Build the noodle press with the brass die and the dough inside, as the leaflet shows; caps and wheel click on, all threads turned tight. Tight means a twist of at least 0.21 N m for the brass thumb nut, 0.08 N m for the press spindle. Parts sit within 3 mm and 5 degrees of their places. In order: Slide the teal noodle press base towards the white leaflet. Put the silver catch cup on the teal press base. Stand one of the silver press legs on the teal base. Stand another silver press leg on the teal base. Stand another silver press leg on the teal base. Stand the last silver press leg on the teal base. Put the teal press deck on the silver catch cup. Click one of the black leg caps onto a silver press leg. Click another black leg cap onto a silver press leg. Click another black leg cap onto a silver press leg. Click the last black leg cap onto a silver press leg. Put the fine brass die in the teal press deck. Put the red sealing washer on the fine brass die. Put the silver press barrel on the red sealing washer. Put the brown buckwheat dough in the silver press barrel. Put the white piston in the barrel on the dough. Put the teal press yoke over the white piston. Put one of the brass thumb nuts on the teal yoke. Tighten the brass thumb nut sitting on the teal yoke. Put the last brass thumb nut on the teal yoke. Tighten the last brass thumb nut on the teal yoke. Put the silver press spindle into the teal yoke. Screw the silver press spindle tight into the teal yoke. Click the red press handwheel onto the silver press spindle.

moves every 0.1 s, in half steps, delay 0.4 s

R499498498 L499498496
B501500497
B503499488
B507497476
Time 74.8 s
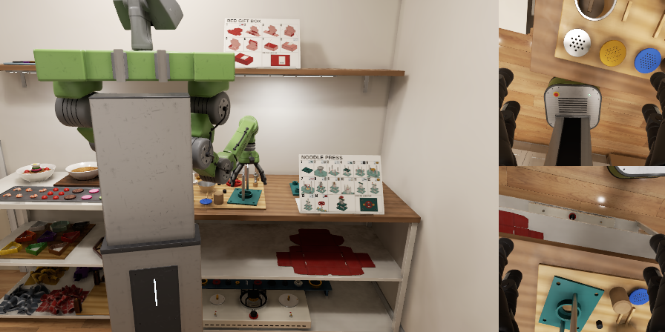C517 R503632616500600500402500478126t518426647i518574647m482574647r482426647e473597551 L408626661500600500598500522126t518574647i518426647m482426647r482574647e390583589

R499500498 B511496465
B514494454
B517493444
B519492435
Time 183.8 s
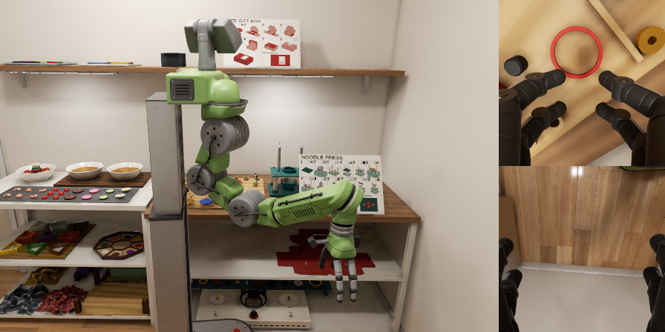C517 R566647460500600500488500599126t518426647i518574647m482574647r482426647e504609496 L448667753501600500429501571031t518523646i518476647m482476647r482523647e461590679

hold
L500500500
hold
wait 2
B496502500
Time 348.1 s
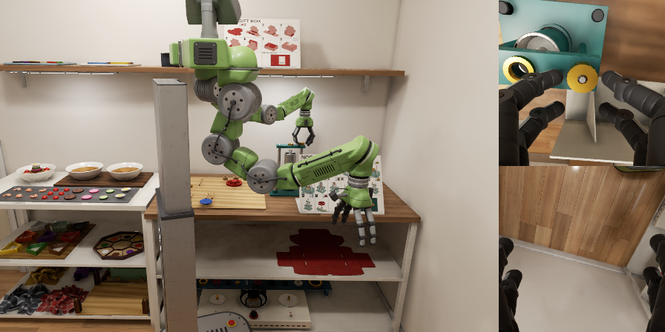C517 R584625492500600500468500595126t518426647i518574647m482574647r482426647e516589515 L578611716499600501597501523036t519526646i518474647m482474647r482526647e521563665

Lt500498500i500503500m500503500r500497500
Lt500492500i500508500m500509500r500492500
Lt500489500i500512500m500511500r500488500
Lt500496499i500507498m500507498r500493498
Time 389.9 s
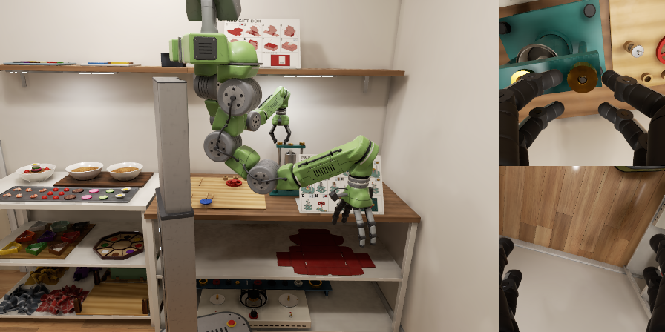C517 R584625492500600500468500595126t518426647i518574647m482574647r482426647e516590515 L546610724501600502400501507037t519526647i518474647m482474647r482526647e501571664

L490498482498382498500
L492502481498382498500
L496504480500390498500
L497504486500430498500
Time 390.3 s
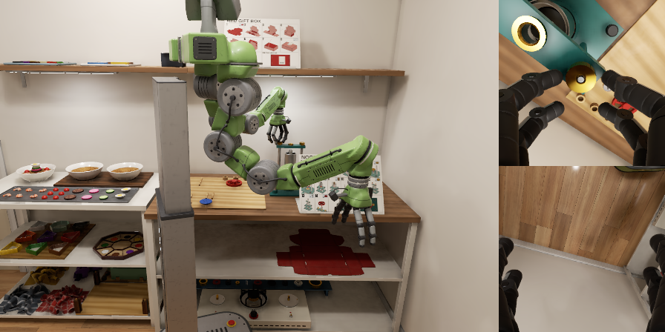C517 R584625492500600500468500595126t518426647i518574647m482574647r482426647e516590515 L542609722501600502438502422037t519526647i518474647m482474647r482526647e499576663

L499500494500472498500
hold
hold
L500498498500502500500t500497500i500503500m500503500r500497500
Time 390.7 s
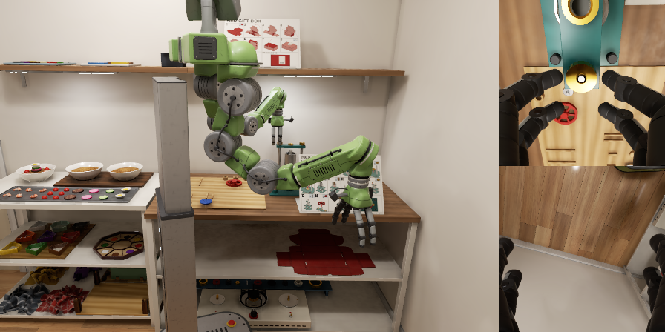C517 R584625492500600500468500595126t518426647i518574647m482574647r482426647e516590515 L541610719501600502513502401037t519526647i518474647m482474647r482526647e498577660

Lt500491500i500508500m500509500r500492500
L498498498500502500500t500488500i500512500m500512500r500489500
L498498500500510500500t500490497i500514496m500515496r500486496
L497498505500548502500t500479490i500533484m500531484r500469485
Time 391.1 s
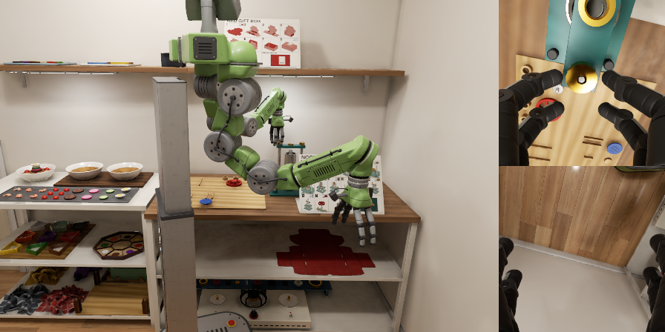C517 R584625492500600500468500595126t518426647i518574647m482574647r482426647e516590515 L542610719501600502518501402036t519526647i518474647m482474647r482525647e498577660

L499500513500590502500t500467479i500548467m500542469r500457469
L501498516502612502500t499467479i500548466r500465473
L505496515502618502500t499464478i500550464m500534474r500465474
L509496512502616502500t499463478i500551463m500535474r500465474
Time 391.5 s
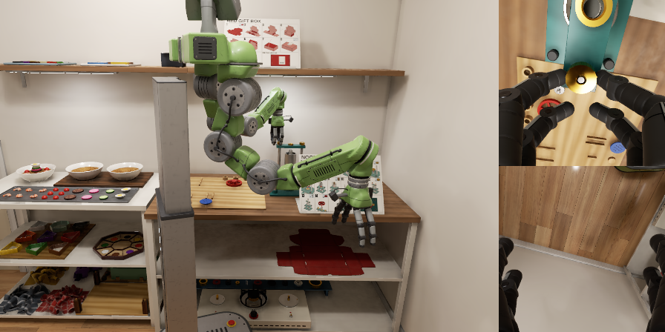C517 R584625492500600500468500595126t518426647i518574647m482574647r482426647e516590515 L541610719501600502504502400022t519518646i518480647m482492643r482508643e498576661

L512496510502616502500i500552462m500535473r500465473
L514496507500616502500
L515496503500616502500
L516496499502616502500
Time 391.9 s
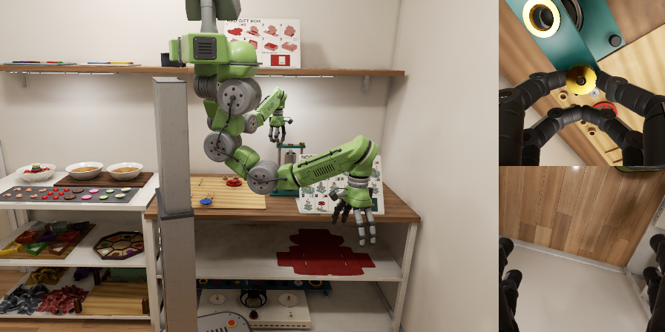C517 R584625492500600500468500595126t518426647i518574647m482574647r482426647e516590515 L542611722501600502437502423020t518517645i518481646m482496640r482505640e498574662

L517496494502618500500i500551463m500535473r500465473
L516496490500618502500
L515496486500618502500
L513496483502616502500t501464478i500550464m500534474r500466474
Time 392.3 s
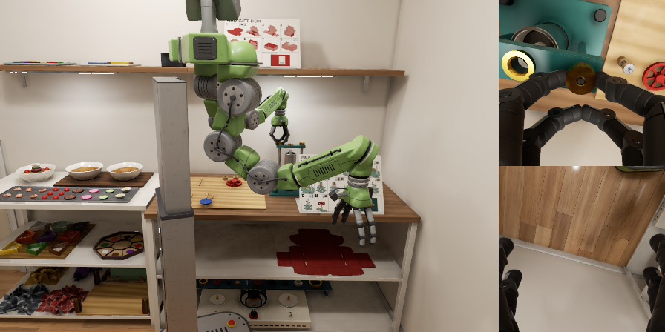C517 R584625492500600500468500595126t518426647i518574647m482574647r482426647e516590515 L546611724501600502400501495020t518517645i518481646m482496641r482505641e500569663

L508496480502616502500
L506496478502616502500
L501496477500618502500
L497496476500616502500
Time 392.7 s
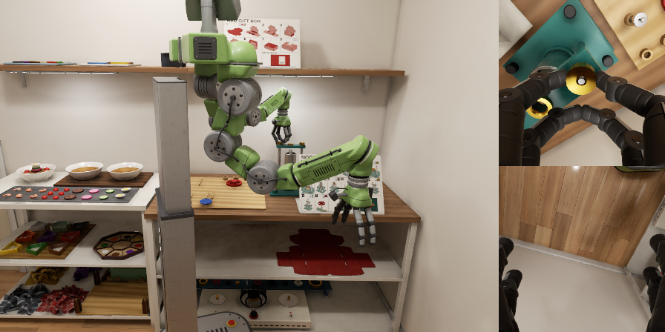C517 R584625492500600500468500595126t518426647i518574647m482574647r482426647e516590515 L549611722501600502438499579020t518517645i518481646m482496641r482505641e501564662

L493498477503616503500
L488498480503616503500
L484496481502618502500
L482498483502616502500
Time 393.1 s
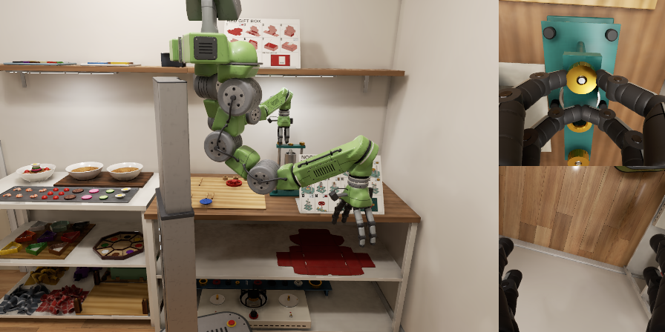C517 R584625492500600500468500595126t518426647i518574647m482574647r482426647e516590515 L551611719501600501518499598020t520517645i518482646m482496641r482505641e501561659

L481498488502614502500e490496490
L480496492500602502500t499464478i500549465e493504495
L483496496500590502500e493504497
L483498498502584502500e493502497
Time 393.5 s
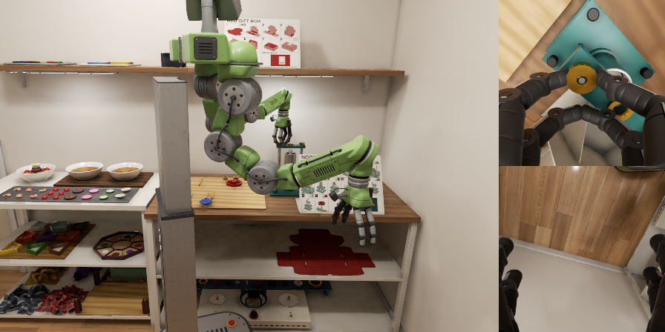C517 R584625492500600500468500595126t518426647i518574647m482574647r482426647e516590515 L549611716502600502586498552020t520517645i518482646m482496641r482505641e498559656

L484496499502578502500e493504497
L490496500502548502500
L494496499500518500500
hold
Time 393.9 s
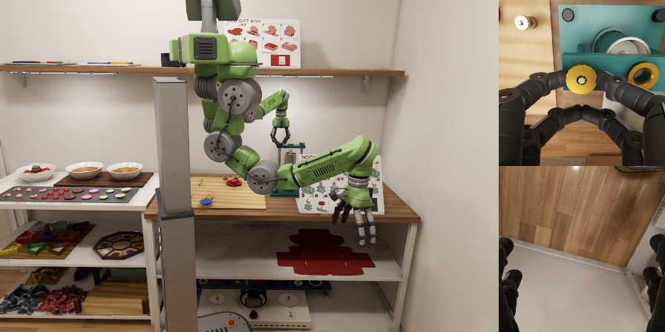C517 R584625492500600500468500595126t518426647i518574647m482574647r482426647e516590515 L546611715501600501599499485020t519517645i518481646m482496641r482505641e496560655

hold
hold
hold
hold
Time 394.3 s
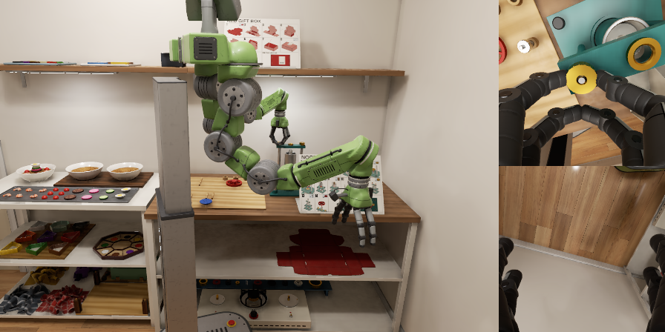C517 R584625492500600500468500595126t518426647i518574647m482574647r482426647e516590515 L544611715501600501593499464020t519517645i518481646m482496641r482505641e496560655

hold
L492496500502532500500
L488496503502566502500e498498500
L487496505502582502500e497498505
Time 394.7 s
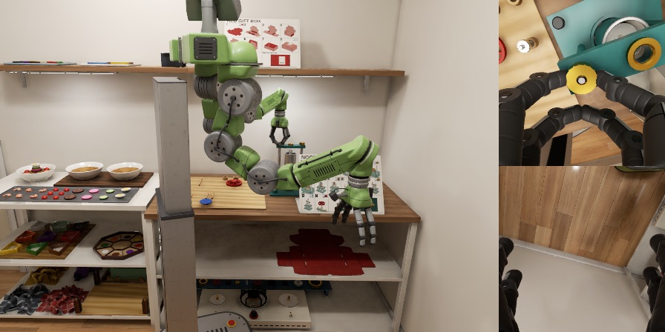C517 R584625492500600500468500595126t518426647i518574647m482574647r482426647e516590515 L545611715501600501593499464020t519517645i518481646m482496641r482505641e496560655

L487496507500578500500
L491496504500550500500
L496496501
hold
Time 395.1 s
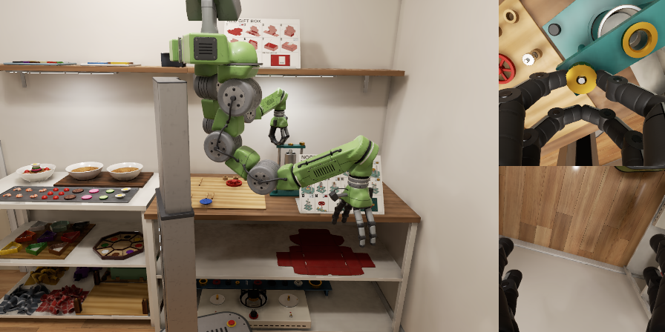C517 R584625492500600500468500595126t518426647i518574647m482574647r482426647e516590515 L543611716501600502578501438020t519517645i518481646m482496641r482505641e495560655

hold
hold
L498492498t499472485i501540476m500527482r500473482
L497490497502494500500t500490496i500516494m500510495r500490495
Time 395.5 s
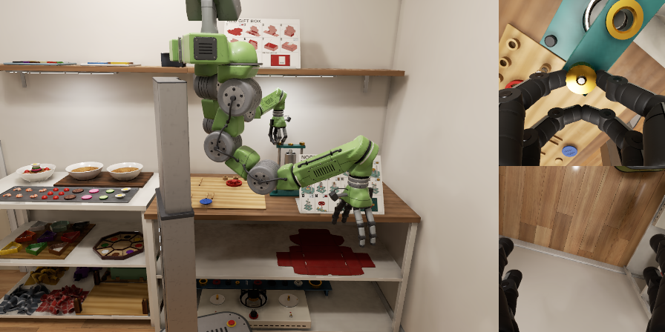C517 R584625492500600500468500595126t518426647i518574647m482574647r482426647e516590515 L542611717501600501557501418020t519517645i518481646m482496641r482505641e495558655

L501490494502462498500t500501500i500500501m500500501r500500501
L506490490500428498500t500501500i500499500m500499500r500501500
L508492488500410498500t500501500i500498500m500499500r500501500
L510496490500408498500t500500499i500499499m500499499r500501499
L513500493500408498500t500504500i500495500m500492501r500507501
L514500497498406498500t500506500i500495500m500486503r500513503
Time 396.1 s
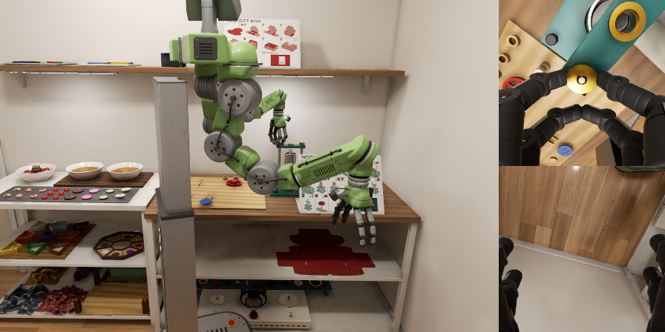C517 R584625492500600500468500595126t518426647i518574647m482574647r482426647e516590515 L543611717501600502565501424023t519519646i518480646m482495642r482506642e495559655

L512504499498406498500i500496500m500485504r500515504
L511506502500414498500t499502500m500488503r500512503
L506502501500444498500m500493502r500508502
Lm500496501
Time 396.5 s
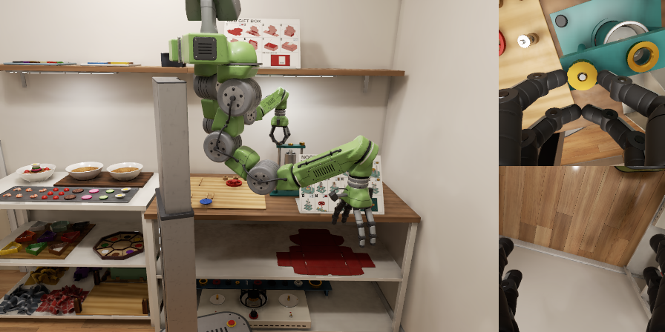C517 R584625492500600500468500595126t518426647i518574647m482574647r482426647e516590515 L546610715501600502599499488030t519523646i518477646m482490642r482510642e497563656

hold
hold
Lt500496500i500505500m500505500r500495500
L498500498t500490500i500511500m500511500r500489500
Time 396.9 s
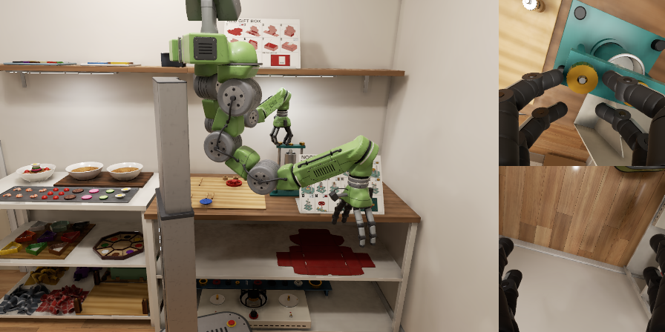C517 R584625492500600500468500595126t518426647i518574647m482574647r482426647e516590515 L548611715501600502593499536036t519527646i518474646m482477646r482523646e499565657

Lt500489500i500511500
L498498498500506500500t500497499i500506498m500506498r500494498
L493498497502534500500t500485493i500522489m500520490r500479490
L487500497502564502500t500472484i500541474m500536476r500463476
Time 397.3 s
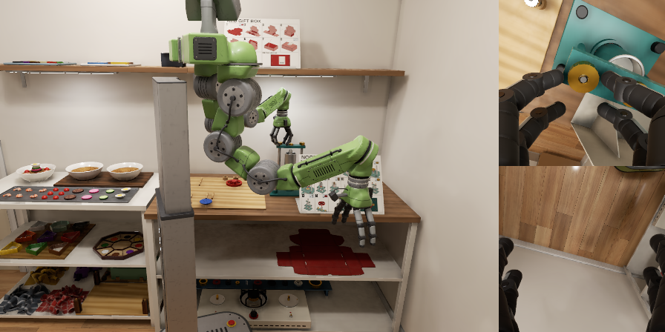C517 R584625492500600500468500595126t518426647i518574647m482574647r482426647e516590515 L548611715501600501593498537028t518522646i518478646m482479646r482522646e499565657

L485498497500580502500t500464478i500549464m500541468r500458468
L485498499500578502500m500533475r500467474
L489496498502550500500t500463478i500550464m500535474r500465473
L494496499502520500500
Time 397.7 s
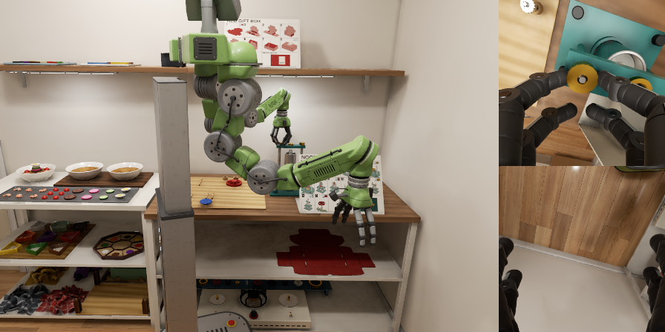C517 R584625492500600500468500595126t518426647i518574647m482574647r482426647e516590515 L547611715501600502599498515021t518519645i518482645m482495640r482505641e498565656

hold
L498496498
L498496498500504500500
L494496499500522500500
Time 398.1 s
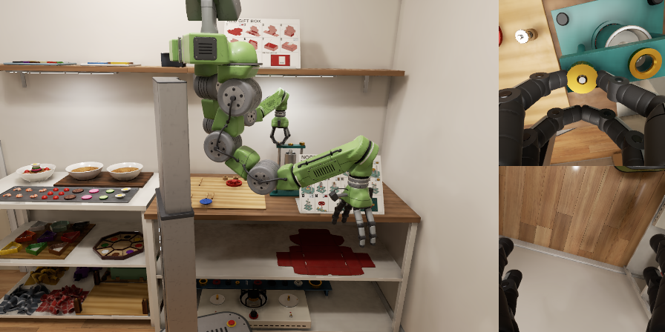C517 R584625492500600500468500595126t518426647i518574647m482574647r482426647e516590515 L545611715501600502598499478020t519518645i518482645m482496640r482505640e496563655

L490496502500544500500
L490496502502554502500
L490496502502552502500
L494496499500534500500
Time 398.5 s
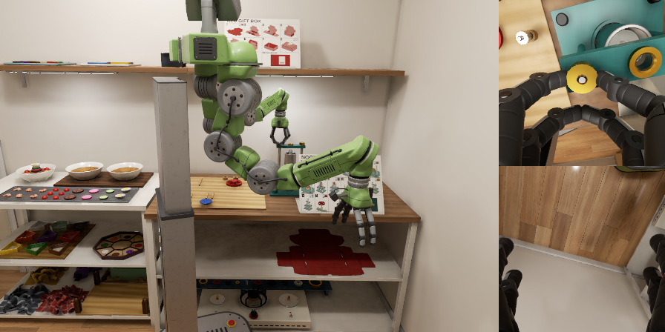C517 R584625492500600500468500595126t518426647i518574647m482574647r482426647e516590515 L545611715501600501597499476020t519518645i518482645m482496640r482505641e496563655

L496496499500516500500
hold
Li501551463
Lt498472485i501542475m500528481r500472481
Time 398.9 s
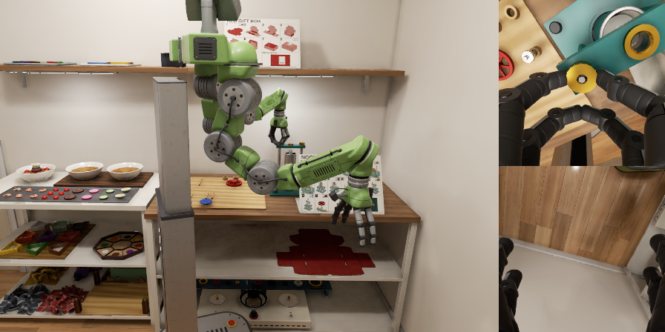C517 R584625492500600500468500595126t518426647i518574647m482574647r482426647e516590515 L543611715501600501583500444021t520518645i518481646m482496640r482505641e495561655

Lt500490496i500516494m500511495r500489495
Lt501501500i500500501m500500501r500500501
Lt501502500i500499500m500499500r500501500
Lt501502500i500498500m500499499r500501499
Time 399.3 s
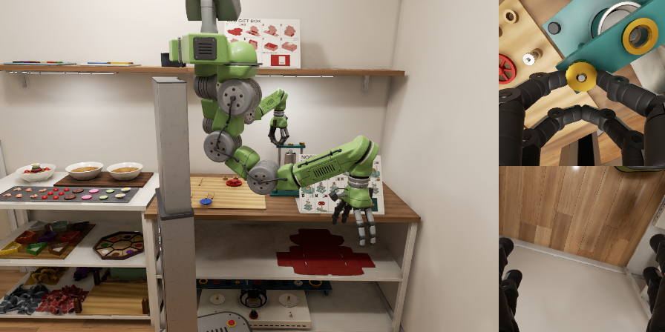C517 R584625492500600500468500595126t518426647i518574647m482574647r482426647e516590515 L543611715501600501582500442020t519518645i518481646m482496640r482505641e495561655

Lt501501500i500498499m500499499r500501499
L500500500t500505500i500495500m500492501r500507501
Lt499514501i500488500m500480504r500519504
Lt499518501i500482500m500473505r500526504
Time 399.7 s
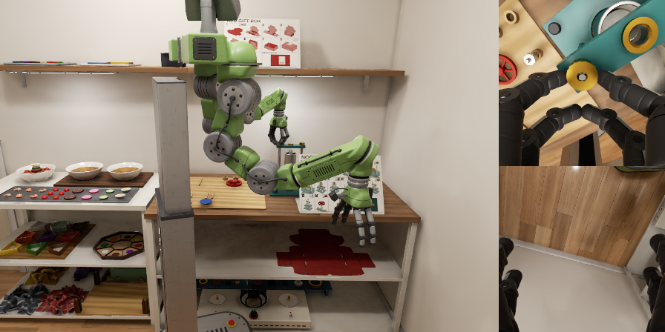C517 R584625492500600500468500595126t518426647i518574647m482574647r482426647e516590515 L543611715501600502581500442026t520521645i518479646m482493642r482507642e495561655

Lt499514501i500486500m500476504r500524503
Lt499506500i500492500r500516501
Lm500492500
Lm500496500
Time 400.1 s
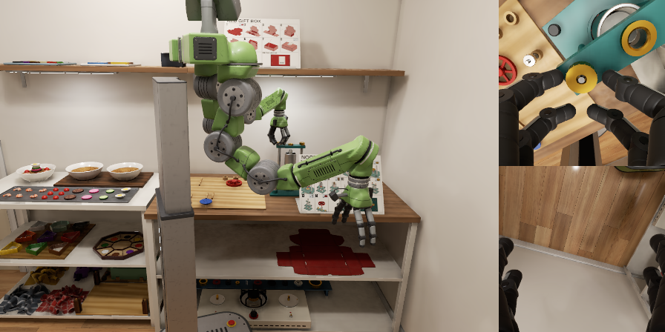C517 R584625492500600500468500595126t518426647i518574647m482574647r482426647e516590515 L543611716501600502581500442048t519533646i518469646m482478645r482522645e495561655

hold
L498494498r500502500
L496476499
L488458501500498500500
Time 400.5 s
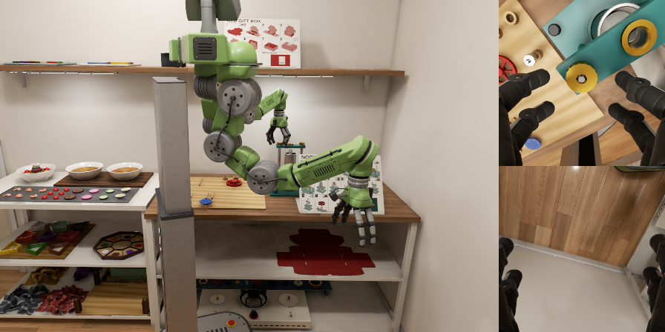C517 R584625492500600500468500595126t518426647i518574647m482574647r482426647e516590515 L543611716501600502581500442062t518539646i518461646m482462646r482538646e495561655

L471458506500492500500
L452470513500486500500
L434488516498478500500
L426508518498474500500
L430534515498468500500
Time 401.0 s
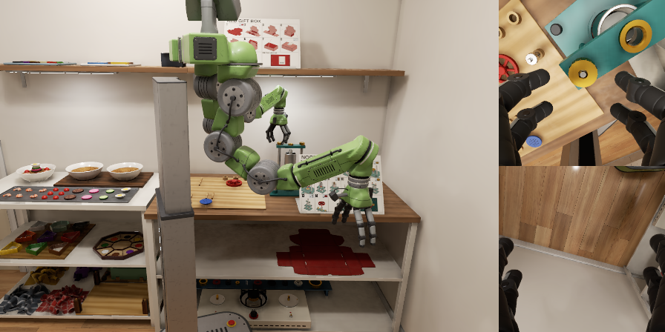C517 R584625492500600500468500595126t518426647i518574647m482574647r482426647e516590515 L542605716501600502582500442062t518539646i518461646m482462646r482539646e494558655

L441558511498466500500
L455580508498464500500
L465596508500464500500
L471608508500466502500
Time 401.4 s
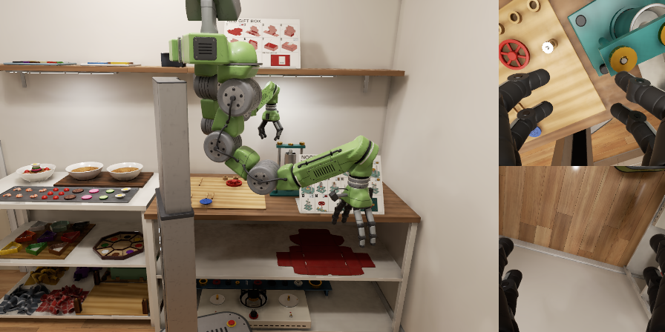C517 R584625492500600500468500595126t518426647i518574647m482574647r482426647e516590515 L529604720501600501590500457062t518539646i518461646m482462646r482539646e488560655

L475612509500470502500
L478612513500472500500
L479610515502476500500
L482592512502482500500e495530505
